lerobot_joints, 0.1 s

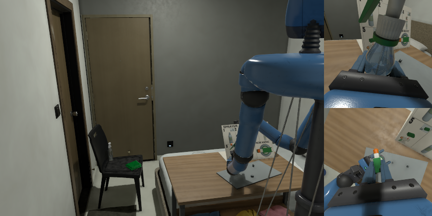R joints -20 12 100 5 -90 168, 544 -26 1037, 32 21 -92, 55 -84 0, 19. L joints -21 13 39 150 -31 24, 578 -38 897, 79 -58 -18, -59 -81 0, 57. Torso joints 843. Base. Camera -789 864 1735, 93 -24 -27, -26 -97 -2
{"right_j1.pos": -19.9, "right_j2.pos": 11.7, "right_j3.pos": 100.2, "right_j4.pos": 5.3, "right_j5.pos": -90.0, "right_j6.pos": 167.8, "right_grip.pos": 20, "left_j1.pos": -21.0, "left_j2.pos": 12.7, "left_j3.pos": 39.5, "left_j4.pos": 149.5, "left_j5.pos": -30.9, "left_j6.pos": 24.2, "left_grip.pos": 61, "t1.pos": 842.7, "forward.pos": 0.0, "left.pos": 0.0, "turn_left.pos": 0.0}

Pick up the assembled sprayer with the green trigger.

{"right_j1.pos": -19.9, "right_j2.pos": 11.7, "right_j3.pos": 99.5, "right_j4.pos": 5.3, "right_j5.pos": -89.3, "right_j6.pos": 167.7, "right_grip.pos": 15, "left_j1.pos": -20.9, "left_j2.pos": 13.1, "left_j3.pos": 38.8, "left_j4.pos": 149.6, "left_j5.pos": -31.3, "left_j6.pos": 24.1, "left_grip.pos": 49, "t1.pos": 842.6, "forward.pos": 0.1, "left.pos": -0.1, "turn_left.pos": 0.0}
